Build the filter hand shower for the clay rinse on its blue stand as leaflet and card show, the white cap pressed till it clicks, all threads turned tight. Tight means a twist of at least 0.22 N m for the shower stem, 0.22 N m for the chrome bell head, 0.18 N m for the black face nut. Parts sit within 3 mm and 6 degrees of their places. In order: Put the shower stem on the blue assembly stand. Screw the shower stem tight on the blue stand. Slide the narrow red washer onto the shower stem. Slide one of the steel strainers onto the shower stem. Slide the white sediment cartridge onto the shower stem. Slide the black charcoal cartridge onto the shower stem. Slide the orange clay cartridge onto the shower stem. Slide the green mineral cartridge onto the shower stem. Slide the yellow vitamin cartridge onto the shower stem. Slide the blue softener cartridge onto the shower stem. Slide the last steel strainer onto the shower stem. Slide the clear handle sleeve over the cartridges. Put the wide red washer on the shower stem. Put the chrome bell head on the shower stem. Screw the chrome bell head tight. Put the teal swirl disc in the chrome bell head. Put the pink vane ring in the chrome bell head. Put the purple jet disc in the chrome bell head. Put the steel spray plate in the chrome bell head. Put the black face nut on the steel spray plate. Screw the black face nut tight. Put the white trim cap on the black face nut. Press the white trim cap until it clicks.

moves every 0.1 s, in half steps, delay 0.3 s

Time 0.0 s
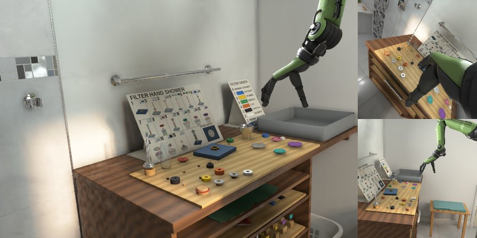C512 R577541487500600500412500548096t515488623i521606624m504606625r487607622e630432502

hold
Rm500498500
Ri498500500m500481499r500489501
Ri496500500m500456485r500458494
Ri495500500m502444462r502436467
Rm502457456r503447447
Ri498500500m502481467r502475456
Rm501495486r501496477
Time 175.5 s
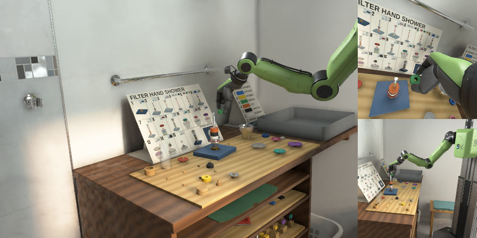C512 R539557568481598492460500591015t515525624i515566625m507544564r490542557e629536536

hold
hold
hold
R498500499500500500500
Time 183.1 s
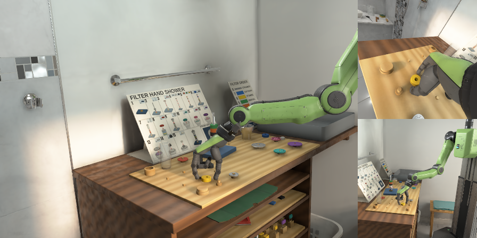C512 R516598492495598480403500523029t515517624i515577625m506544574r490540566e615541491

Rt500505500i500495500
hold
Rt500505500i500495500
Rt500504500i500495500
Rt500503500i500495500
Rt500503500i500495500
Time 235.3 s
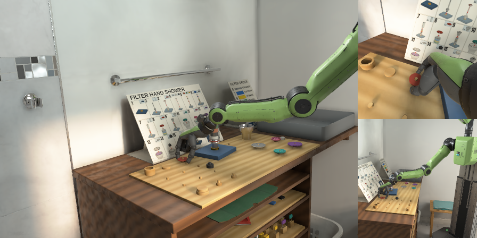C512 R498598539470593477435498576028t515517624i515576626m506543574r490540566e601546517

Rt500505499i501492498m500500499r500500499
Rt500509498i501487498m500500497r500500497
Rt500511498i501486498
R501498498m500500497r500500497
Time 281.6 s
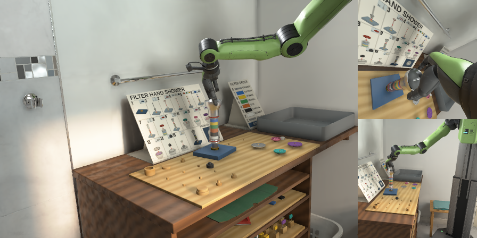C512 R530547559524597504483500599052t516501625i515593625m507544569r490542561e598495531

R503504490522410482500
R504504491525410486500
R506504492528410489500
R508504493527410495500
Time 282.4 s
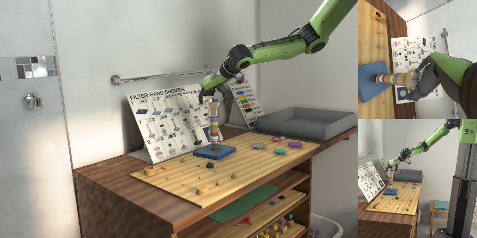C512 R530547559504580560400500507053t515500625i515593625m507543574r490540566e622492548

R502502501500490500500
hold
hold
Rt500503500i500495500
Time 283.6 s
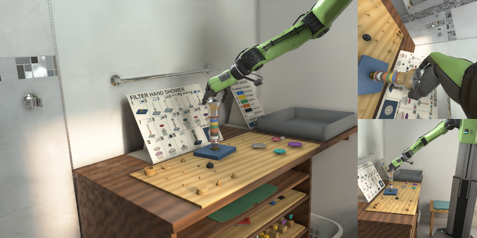C512 R531548558477575562406500465044t515506625i515586625m507543574r490540566e628480558

Rt501515499i501481499m500500497r500500497
Rt501516499i501480499m500500497
R500500500500508500500t501517499i501480498m500500497r500500497
R498500499498520499500m500500497r500500497
R494498499491548500500m500500497
R490498502485574499500m500500497r500500497
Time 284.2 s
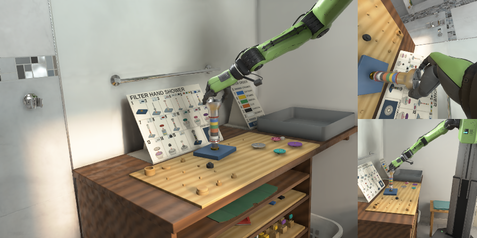C512 R530548558477575562406500465041t515508625i515585625m507543571r490540564e628480558

R489496504478588500500
R493496505474592503500m500500497r500501497
R494494508473592509500
R497494510473592514500
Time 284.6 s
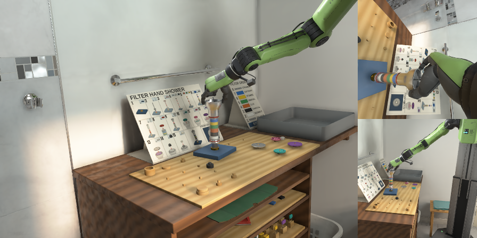C512 R530548558497579562400499496041t514508625i515585625m507543568r490540560e624490550

R499496511478592518500m500501498r500501498
R502496510481592520500
R503496508487594522500
R505496507490594524500
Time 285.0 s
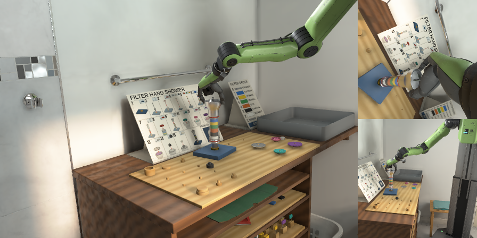C512 R530548559526589537419500558041t514508625i514585625m507543565r490541558e611497538

R506498505495594524500
R505498503498594521500
R505498503502594519500
R505498503505592518500
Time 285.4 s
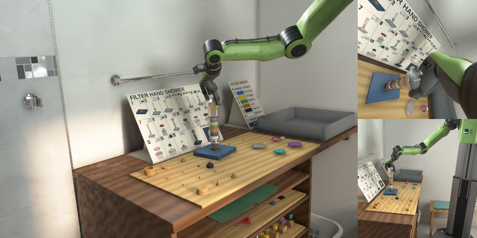C512 R530548559527596510464500593042t514508625i514585625m507544563r490542556e599496532

R504498500507580512500
R503498499506562510500
R503498499505536504500
hold
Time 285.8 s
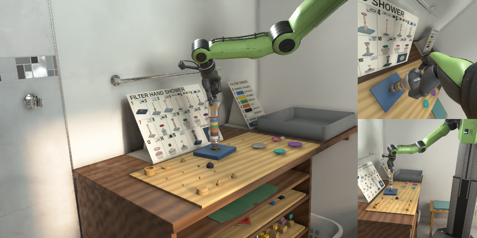C512 R530548559512599495538500593042t515508625i515585625m507544563r490542556e588491526

hold
hold
R500500500t499508500i501490500
R500500500501498503500t499500500i500499500
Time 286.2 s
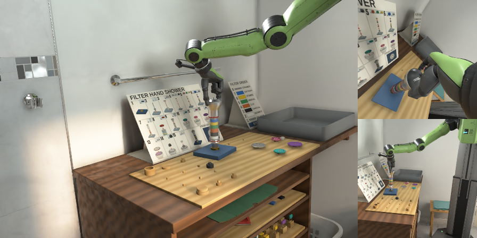C512 R530548559507600494563500578042t516508625i515585625m507544563r490542556e582487523

R498500499500490500500t500498500i500502500
R499500502498476499500t500497500i500502500
R499500502498448495500t500496500i500503500
R496500503496422489500t500495500i500505500m500499503r500499502
R497500501495408484500i500505500m500500506r500499505
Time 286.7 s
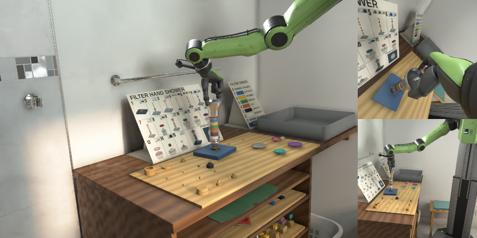C512 R530548559508600494560500580044t516507625i515588625m507544563r490542556e582488523

R496500498498406481500t499497500i500503500m500500506r500498507
R495502496502406479500m500500506
R495502493504408478500i500499500m500500505r500499505
R495502491509408478500m500500504
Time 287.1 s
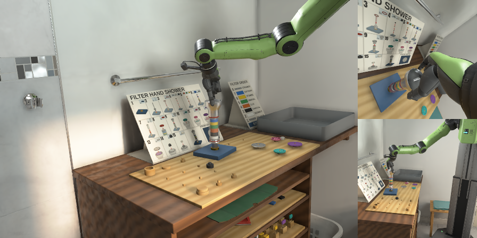C512 R530548559519598499508500600051t516502625i515593625m507544567r490541559e592493528

R497502492513408478500
R501502494517410479500r500500501
R503504490522410482500
R504504491525410486500m500500501
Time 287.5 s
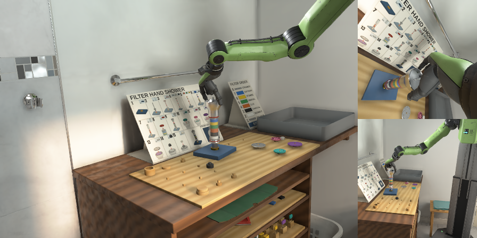C512 R530548559529594520444500583052t515501625i515593625m507544573r490540565e603497534

R506504492528410489500
R508506493527410495500
R510506494523412498500
R509504495515426501500
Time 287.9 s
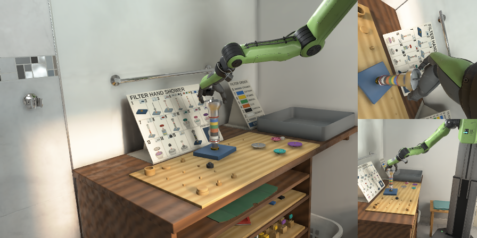C512 R530548559517584551405500531052t515501625i515593625m507544574r490540566e615496542

R507504499508444502500
R504504500502468501500
hold
hold
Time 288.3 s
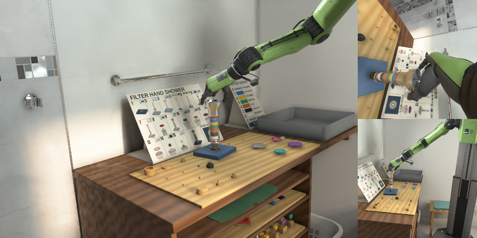C512 R530548558483575564403500474052t515501625i515593625m507544574r490540566e627486554

hold
Rt500502500i500495500
Rt500503500
Ri500495500
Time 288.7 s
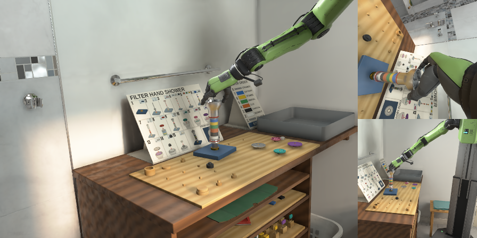C512 R530548558477575562406500465052t515501625i515593625m507544574r490540566e628481558

Rt500503500i500495500
Rt500503500i500495500
Rt500503500i500499500
Rt500503500
Rt500503500
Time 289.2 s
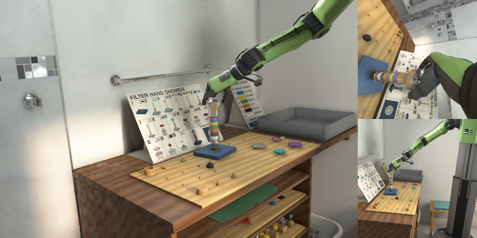C512 R531548558477575562406500465047t515504625i515587625m507544574r490540566e628481558

Rt500503500
Rt500501500i500496500
Rt501507500i501489500m500500498r500501498
Rt501514499i501482499m500500497r500500497
Rt501517499i502481499
R500498500500508500500t501518499i502481499m500500497r500500497
R498498499498520499500m500500497r500500497
R494498499492548498500i501481498m500500497
R490498502485574499500m500500497r500500497
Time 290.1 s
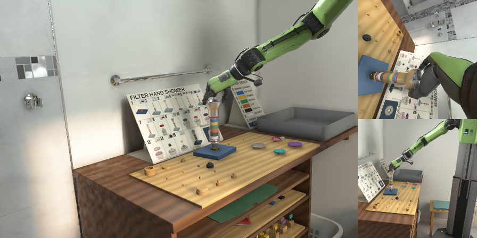C512 R530548558477575562406500465041t515508625i515585625m507544572r490540563e628481558

R490496502478588500500
R491496505474590503500m500500497r500501497
R494496508473592509500
R497494510473592514500m500500497
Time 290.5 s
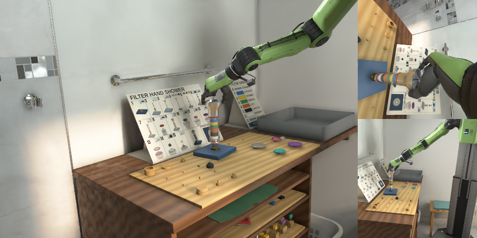C512 R530548558492577563401499489041t515508625i516585626m507544569r490540560e624490550

R499494511478592518500m500500497r500501499
R502496510481592520500
R503496508485592522500
R504496506491592522500m500501499r499501499
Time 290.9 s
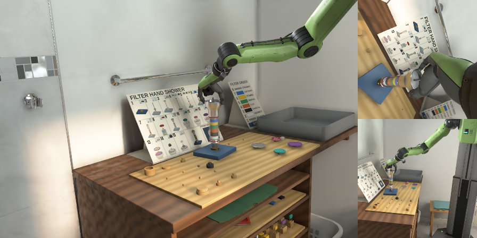C512 R530548559526589536419500558041t514508625i515585625m507544565r490541557e611497538

R506496505495594524500
R505498504500594522500
R505498503502594519500
R506498501505592518500
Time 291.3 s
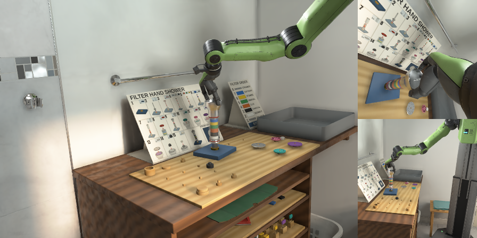C512 R530548559526596507472500596041t514508625i515585625m507544563r490542556e599496532

R504498500507580512500
R503498499506564510500
R503498499505536504500
hold
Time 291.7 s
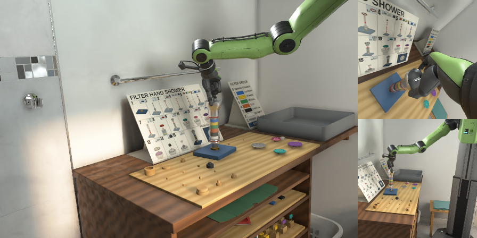C512 R530548559512599495538500593042t515508625i515585625m507545562r489543556e588491526

R500498500502502501500
R500498500
hold
Rt501513499i500486499
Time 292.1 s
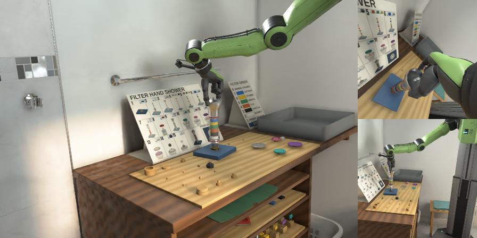C512 R530548559507600494563500578042t516509625i516585625m507545562r489543556e582487523

Rt500504500i500495500
R500500500500496500500t500499500i500501500
R500500500500490500500t499498500i500502500
R499500502498478499500t499496500i500502500
